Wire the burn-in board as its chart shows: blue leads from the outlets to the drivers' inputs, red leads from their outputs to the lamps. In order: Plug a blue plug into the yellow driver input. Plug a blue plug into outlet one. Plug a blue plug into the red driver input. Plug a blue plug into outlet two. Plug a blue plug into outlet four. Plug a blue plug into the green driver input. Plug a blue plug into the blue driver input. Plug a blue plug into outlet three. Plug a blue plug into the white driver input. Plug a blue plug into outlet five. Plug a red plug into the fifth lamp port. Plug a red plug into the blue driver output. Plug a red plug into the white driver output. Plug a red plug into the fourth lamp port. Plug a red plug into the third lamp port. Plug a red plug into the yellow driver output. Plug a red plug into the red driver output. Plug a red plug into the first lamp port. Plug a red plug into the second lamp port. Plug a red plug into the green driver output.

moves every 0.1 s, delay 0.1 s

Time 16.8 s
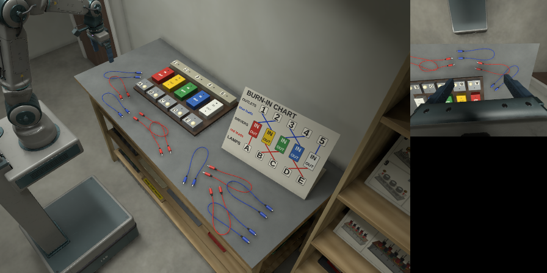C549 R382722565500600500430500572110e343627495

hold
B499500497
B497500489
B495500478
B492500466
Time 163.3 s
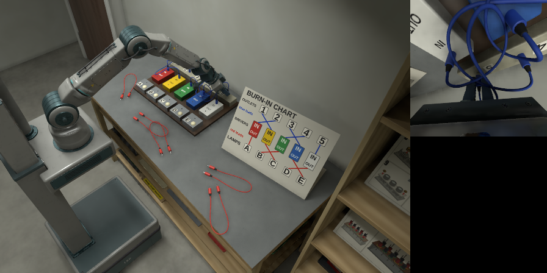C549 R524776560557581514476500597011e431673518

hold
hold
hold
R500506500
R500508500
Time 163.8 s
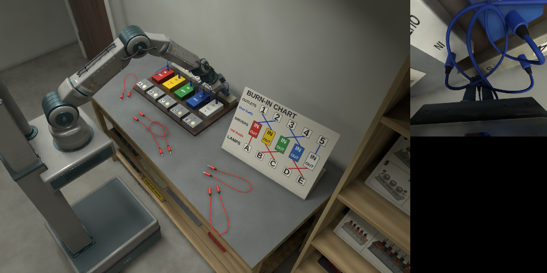C549 R524776560558581514476500597011e431673519

R500510500
R500512500
hold
hold
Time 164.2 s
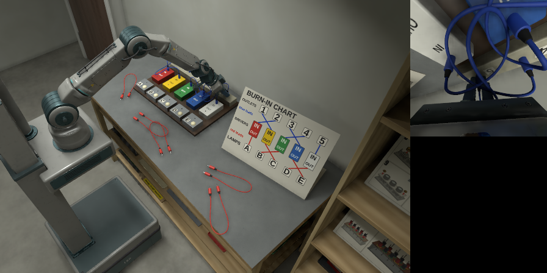C549 R524778560558580514476500597011e431674520

R500504500
R500501500
R500500500
hold
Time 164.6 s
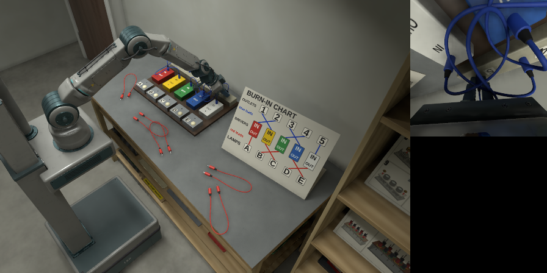C549 R524778560557581514476500597011e431674519

hold
R500500500500500500517
hold
hold
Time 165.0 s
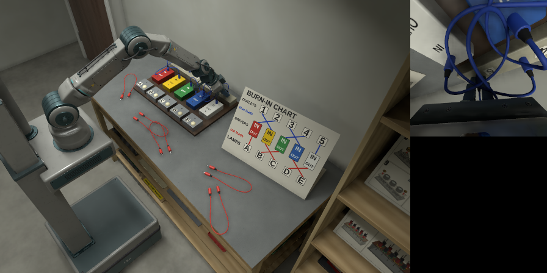C549 R524778560557581514476500597013e432674519

hold
R497494499500500501500
R491486497500501501500
R485473494499503503506
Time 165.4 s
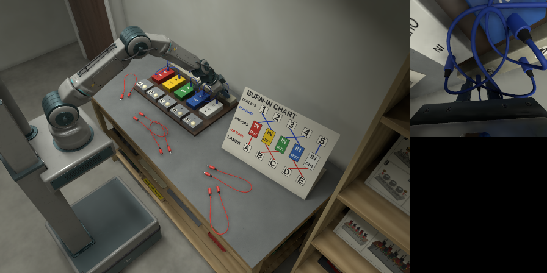C549 R524777560557581514476500597028e431673518

R481461491498506508500e492471474
R481454484498510512500e495471466
R482453476498513515500e494475467
R483458469499514516500e495480470
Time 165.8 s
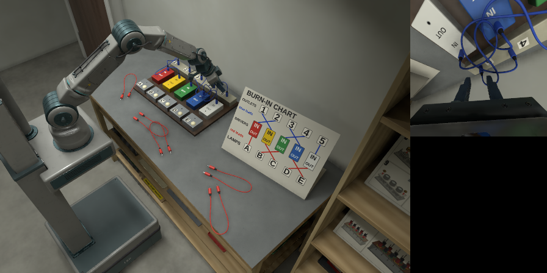C549 R517762556550587508485500599034e428662510

R484464461499514517500e496484470
R485472454500514517500
R486480450501514517500
R488487447502514517500
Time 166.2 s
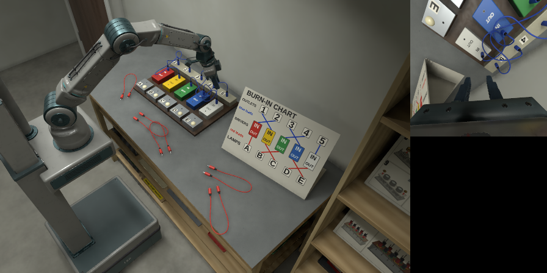C549 R510747540529596499505500600034e426654497

R490493444503514517500
R491499443504514517500
R492503444504514517500
R493506445505514516500
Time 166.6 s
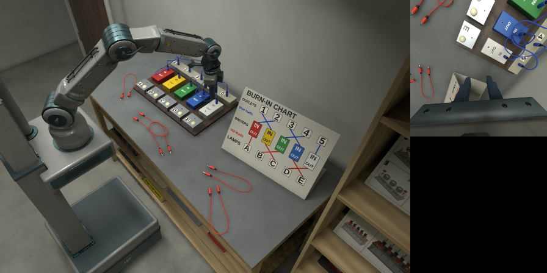C549 R505743517505600499525499597034e427653485

R494509446505514515500
R494512447506514515500e513517466
R495515449507513514500e513521464
R495517449508513513500
